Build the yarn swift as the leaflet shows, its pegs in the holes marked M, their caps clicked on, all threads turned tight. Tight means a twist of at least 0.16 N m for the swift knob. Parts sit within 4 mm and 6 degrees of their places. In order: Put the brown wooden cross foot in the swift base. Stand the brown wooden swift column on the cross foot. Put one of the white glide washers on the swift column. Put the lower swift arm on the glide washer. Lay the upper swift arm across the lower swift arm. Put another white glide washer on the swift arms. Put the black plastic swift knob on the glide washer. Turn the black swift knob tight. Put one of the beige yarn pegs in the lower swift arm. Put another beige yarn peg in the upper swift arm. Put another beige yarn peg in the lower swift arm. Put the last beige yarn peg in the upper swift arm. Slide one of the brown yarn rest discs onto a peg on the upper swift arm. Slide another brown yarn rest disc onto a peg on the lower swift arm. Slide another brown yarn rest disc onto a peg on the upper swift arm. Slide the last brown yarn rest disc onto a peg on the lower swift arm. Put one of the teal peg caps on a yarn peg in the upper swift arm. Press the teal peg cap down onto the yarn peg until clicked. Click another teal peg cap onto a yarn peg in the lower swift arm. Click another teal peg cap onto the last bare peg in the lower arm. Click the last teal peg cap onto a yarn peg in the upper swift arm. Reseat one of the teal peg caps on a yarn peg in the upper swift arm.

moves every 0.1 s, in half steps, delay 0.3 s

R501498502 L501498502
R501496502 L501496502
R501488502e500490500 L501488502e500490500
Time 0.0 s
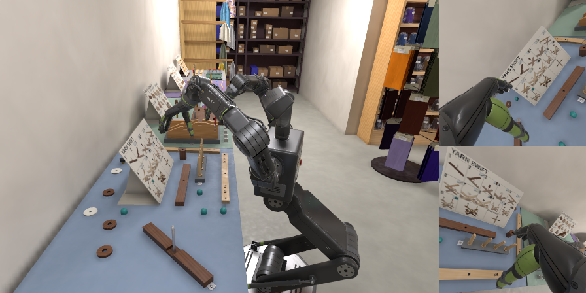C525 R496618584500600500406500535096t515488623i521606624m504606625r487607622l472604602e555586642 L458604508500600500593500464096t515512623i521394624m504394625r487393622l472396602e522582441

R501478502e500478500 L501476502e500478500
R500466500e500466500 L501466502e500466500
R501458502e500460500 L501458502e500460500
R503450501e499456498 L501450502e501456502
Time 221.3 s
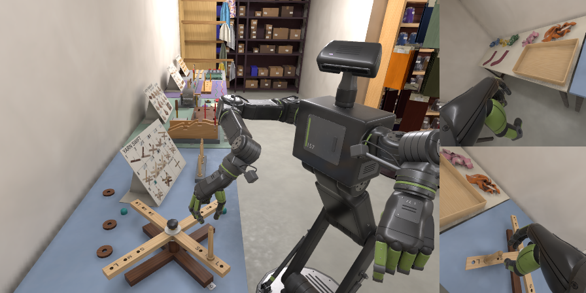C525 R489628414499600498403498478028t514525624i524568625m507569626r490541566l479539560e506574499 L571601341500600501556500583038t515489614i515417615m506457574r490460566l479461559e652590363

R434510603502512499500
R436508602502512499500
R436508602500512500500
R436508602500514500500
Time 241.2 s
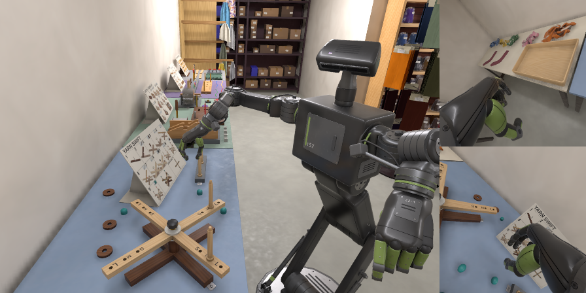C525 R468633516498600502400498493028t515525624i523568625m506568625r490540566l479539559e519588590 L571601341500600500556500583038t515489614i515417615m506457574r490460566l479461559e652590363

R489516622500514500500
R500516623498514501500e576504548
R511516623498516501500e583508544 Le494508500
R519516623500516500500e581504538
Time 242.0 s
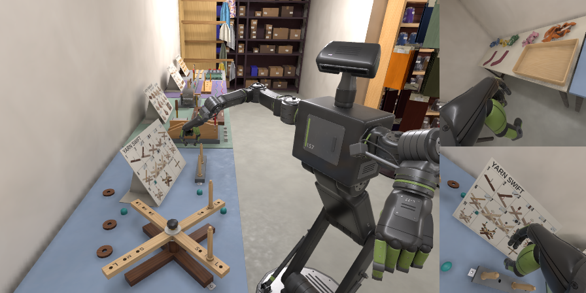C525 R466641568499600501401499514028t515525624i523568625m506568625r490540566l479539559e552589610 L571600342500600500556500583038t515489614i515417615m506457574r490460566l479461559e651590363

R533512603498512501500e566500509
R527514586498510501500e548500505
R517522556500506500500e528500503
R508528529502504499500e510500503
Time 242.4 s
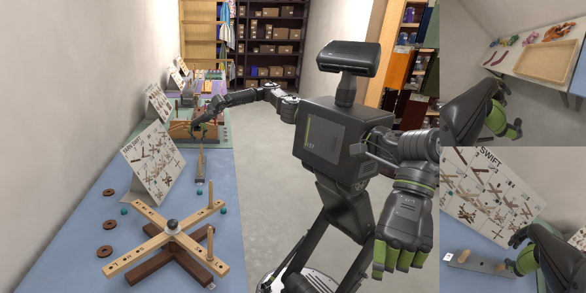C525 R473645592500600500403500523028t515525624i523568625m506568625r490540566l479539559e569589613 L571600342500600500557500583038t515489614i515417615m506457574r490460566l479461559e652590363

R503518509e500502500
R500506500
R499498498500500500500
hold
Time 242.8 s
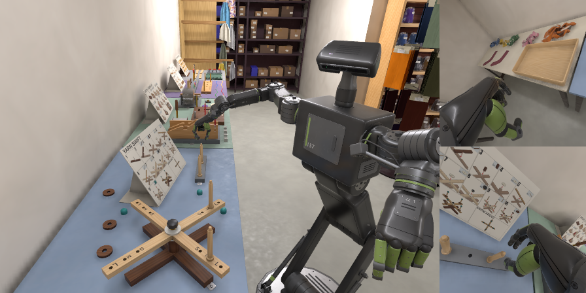C525 R476650600500600501404500527028t515525624i523568625m506568625r490540566l479539559e572589614 L571600342500600500556500583038t515489614i515417615m506457574r490460566l479461559e652590363

hold
hold
hold
R501500496
hold
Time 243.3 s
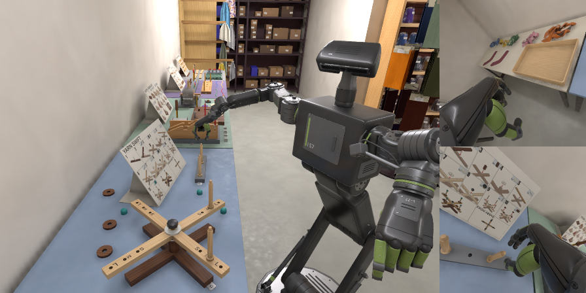C525 R476650600500600501404500527028t515525624i523568625m506568625r490540566l479539559e572589614 L571600342500600500556500583038t515489614i515417615m506457574r490460566l479461559e651590363

hold
hold
R497518499
R493538498
R496550499
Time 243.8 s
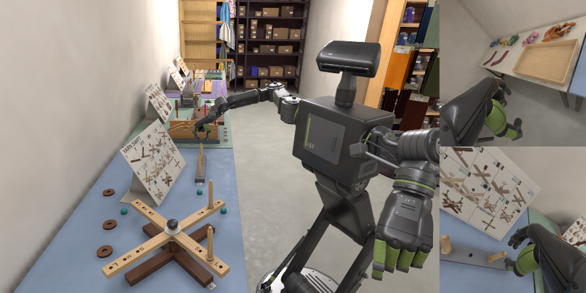C525 R476650600500600501404500527028t515525624i523568625m506568625r490540566l479539559e572589614 L571600342500600500556500583038t515489614i515417615m506457574r490460566l479461559e651590363

R498548501498500501500e489510498
R500540500
R499526498
R502512499
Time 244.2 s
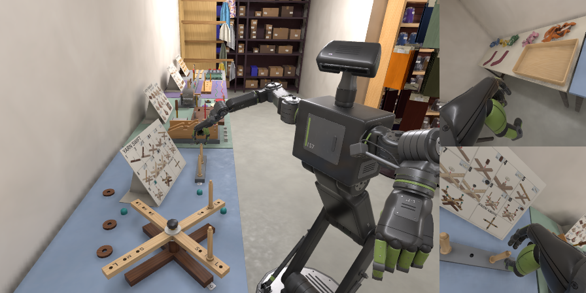C525 R475658599500600500404500527028t515525624i523568625m506568625r490540566l479539559e569590613 L571600342500600500556500583038t515489614i515417615m506457574r490460566l479461559e651591363

hold
hold
hold
Rt500511500i500490500m500488500
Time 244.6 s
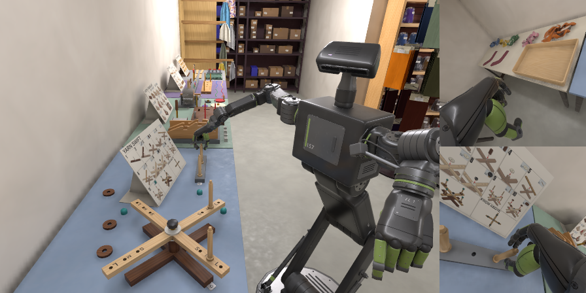C525 R475664599500600500404500527028t515525624i523568625m506568625r490540566l479539559e568590613 L571600342500600500556500583038t515489614i515417615m506457574r490460566l479461559e651591363

hold
Rt500510500i500490500m500495499
Rt500503500i500496500m500497499
Rt500501499i500500499
Rt501505498i499498499m500495499r500500498l500500499
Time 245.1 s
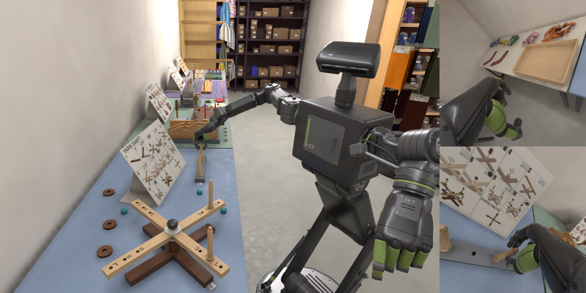C525 R475664599500600500404500527011t515533624i523560625m506559626r490540566l479539559e568590613 L571600342500600500556500583038t515489614i515417615m506457574r490460566l479461559e651591363

Rt501507498i499498499r500500497l500500497
Ri499497499
Rr500500497l501501497
Ri500496499m500496499r500500497l501501498
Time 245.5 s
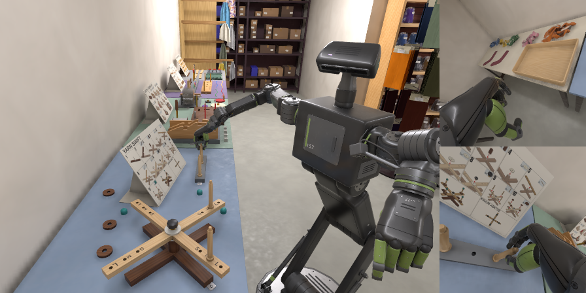C525 R475664599500600500404500527010t515534624i523559625m506558625r490540565l479539559e568590613 L571600342500600500556500583038t515489614i515417615m506457574r490460566l479461559e651591363

Rt501507498l501501498
Rr500500497l500500498
Rl500500498
R500484500t500508498r500501497l500500498
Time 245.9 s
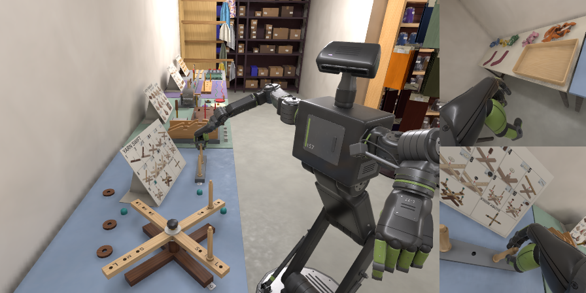C525 R475664599500600500404500527009t515534624i524558625m506557625r490540561l479540554e568590613 L571600342500600500556500583038t515489614i515417615m506457574r490460566l479461559e651591363

R500456500l500501498
R494436483t500509497i499495499m500495498r500501498e506496500
R483430451r500501498e487500500
R470440419t500510497m499494497l500501499e456498496
R463462399i499495498r500501499e430502488
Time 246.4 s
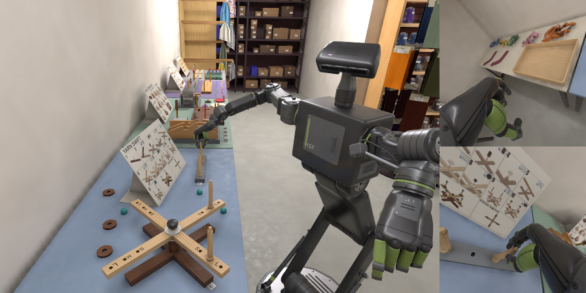C525 R475658599500600500404500527009t515534624i524558625m506558626r490541558l479541552e569590613 L571600342500600500556500583038t515489614i515417615m506457574r490460566l479461559e651590363

R458478390t501511497r499502499e416502482
R457482386e407500475
R458480385e404500467
R459478387
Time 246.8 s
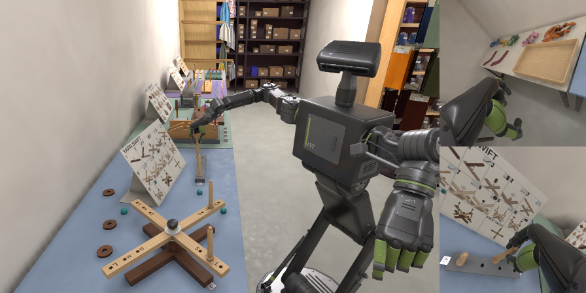C525 R468647581500600500404500527008t515534624i524558625m506557625r490542556l478542551e556590611 L571600342500600500556500583038t515489614i515417615m506457574r490460566l479461559e652590363

R459478387
R461480387
R461480387
R460480389501500502500
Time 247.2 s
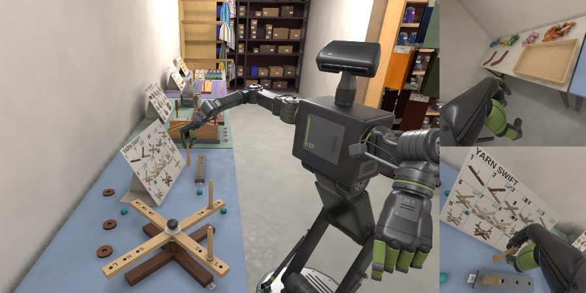C525 R459643557500600500404500527008t515535624i524558625m506557625r489543556l478542551e535589603 L571601342500600500556500583038t515489614i515417615m506457574r490460566l479461559e652590363

R459480387
R460478389e425488410
R462478388e431486403
R462478388e441486402
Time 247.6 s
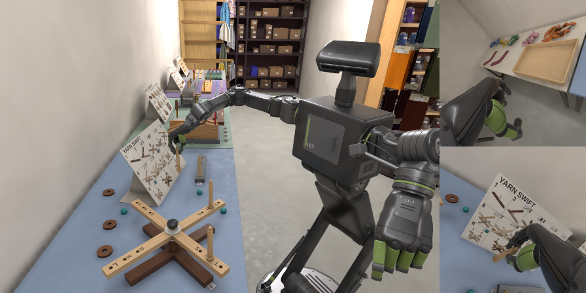C525 R449640532499600500404499527008t515535624i524558625m506557625r489543556l478542551e516588586 L571601341500600500556500583038t515489614i515417615m506457574r490460566l479461559e652590363

R462480388
R460478389
R460480389499500503500
R460480389t500510497
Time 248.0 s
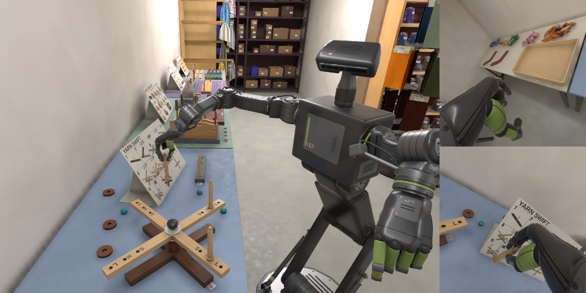C525 R440636508499600500404499527008t515535624i524558625m506557625r489543556l478542551e503586565 L571601341500600500556500583038t515489614i515417615m506457574r490460566l479461559e652590363

R463480399
R467482410
R475494434
R486512465
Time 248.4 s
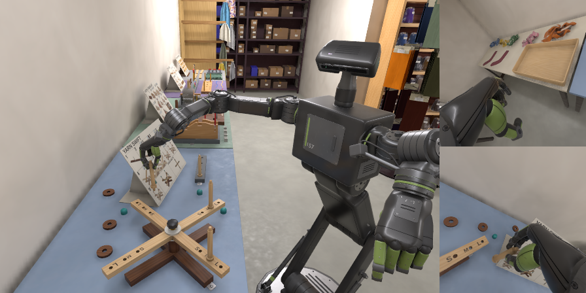C525 R431632483499600500404499527008t515535624i524558625m506557625r489543556l478542551e497584540 L571601341500600500556500583038t515489614i515417615m506457574r490460566l479461559e652590363

R494520489
R498512501
hold
R501498502501500502500
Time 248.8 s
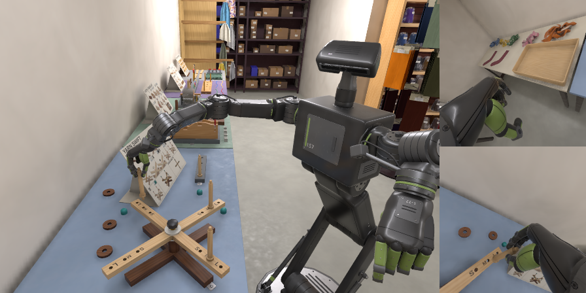C525 R427633470499600500404499527008t515535624i524558625m506557625r489543556l478542551e497585527 L571601341500600500556500583038t515489614i515417615m506457574r490460566l479461559e652590363

hold
hold
hold
R502496506
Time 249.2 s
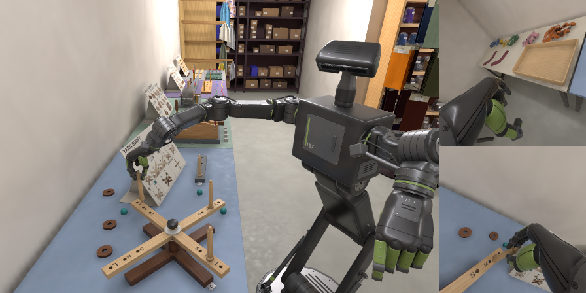C525 R426634470498600500404498527008t515535624i524558625m506557625r489543556l478542551e497585527 L571601341500600500557500583038t515489614i515417615m506457574r490460566l479461559e652590363

R503496508
R503496508
R502498506
hold
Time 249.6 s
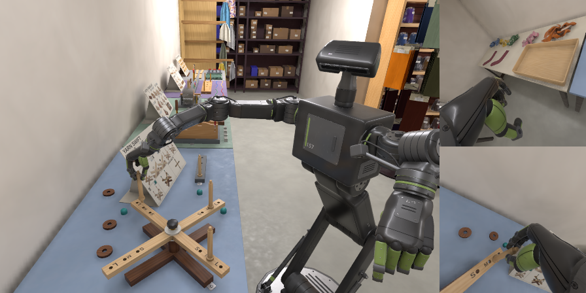C525 R426634470498600501404498527008t515535624i524558625m506557625r489543556l478542551e497585527 L571601341500600500556500583038t515489614i515417615m506457574r490460566l479461559e652590363

hold
R504508499
R507516496498500501500
R506516494t499510497i499495498
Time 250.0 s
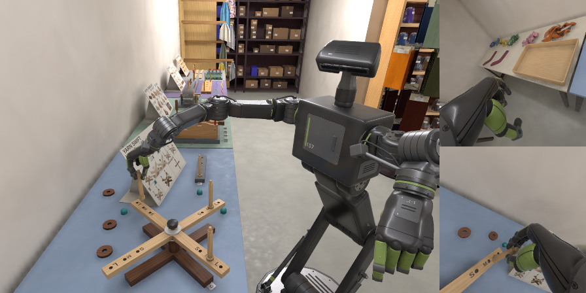C525 R426634471498600500404498527008t515535624i524558625m506557625r489543556l478542551e497585528 L571601341500600500556500583038t515489614i515417615m506457574r490460566l479461559e652590363

R505512496
R504508499
hold
hold
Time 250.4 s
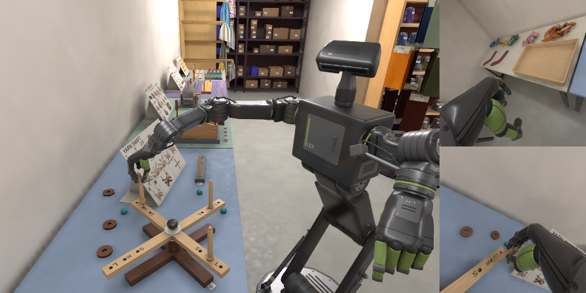C525 R427637469497600500404498527008t515535624i524557625m506557625r489543556l478542551e497587527 L571601341500600500556500583038t515489614i515417615m506457574r490460566l479461559e652590363

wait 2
R502498506
R502502506
R501504504
R503506501
